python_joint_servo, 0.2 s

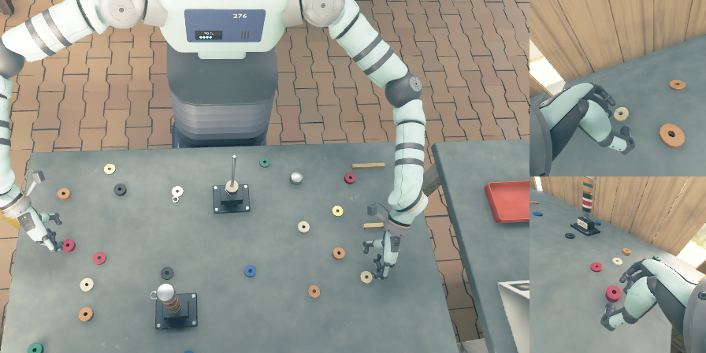R joints 31 75 -37 74 137 -49 -11, 520 -421 42, -8 47 -88, 98 18 0, 28, tips 13 11 90, 13 67 92, 5 37 62. L joints 47 57 -40 66 91 -42 35, 644 345 40, 8 -46 -88, -99 -17 0, 29, tips 13 -11 91, 13 -68 91, 5 -36 62. Torso joints 213. Base. Camera 899 -55 1142, -42 13 -90, 9 99 10
right.servo_j([0.544, 1.301, -0.645, 1.300, 2.383, -0.857, -0.190])
right.gripper.move(0.028)
right.move_thumb(0.013, 0.011, 0.090)
right.move_index(0.013, 0.067, 0.092)
right.move_middle(0.005, 0.037, 0.062)
left.servo_j([0.821, 0.990, -0.691, 1.157, 1.597, -0.736, 0.614])
left.gripper.move(0.029)
left.move_thumb(0.013, -0.011, 0.091)
left.move_index(0.013, -0.068, 0.091)
left.move_middle(0.005, -0.036, 0.062)
torso.move(0.213)
base.move(0.000, 0.000, 0.000)

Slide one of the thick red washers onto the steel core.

right.servo_j([0.596, 1.229, -0.667, 1.217, 2.353, -0.873, -0.198])
right.gripper.move(0.024)
right.move_thumb(0.013, 0.012, 0.090)
right.move_index(0.013, 0.065, 0.092)
right.move_middle(0.005, 0.037, 0.063)
left.move_thumb(0.013, -0.011, 0.090)
